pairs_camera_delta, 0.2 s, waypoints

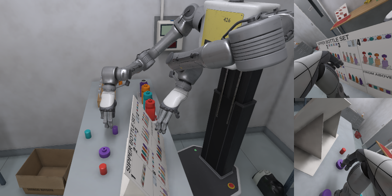R -178 112 950, 0 86 52, -12 51 -85, 65, tips 12 10 134, 26 92 135, 7 92 135, -11 43 71. L 88 98 791, 0 86 51, 68 -37 63, 104, tips 9 10 133, 25 -112 135, 6 -113 135, -11 -113 131. Base. Camera 696, 1 -86 -51

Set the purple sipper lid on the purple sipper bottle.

R: position x=-14 y=+42 z=-38 rotation rx=-0.1 ry=-2.6 rz=-0.5 grip=+1 thumb thumb_x=+0 thumb_y=+0 thumb_z=+0 index index_x=+0 index_y=+0 index_z=+0 middle middle_x=+0 middle_y=+1 middle_z=+0 ring ring_x=+0 ring_y=+0 ring_z=+0 | L: position x=+0 y=+0 z=+0 thumb thumb_x=+0 thumb_y=+0 thumb_z=+0 middle middle_x=+0 middle_y=+0 middle_z=+0 ring ring_x=+0 ring_y=+0 ring_z=+0 | base forward=+0 left=+0 turn_left=+0.0
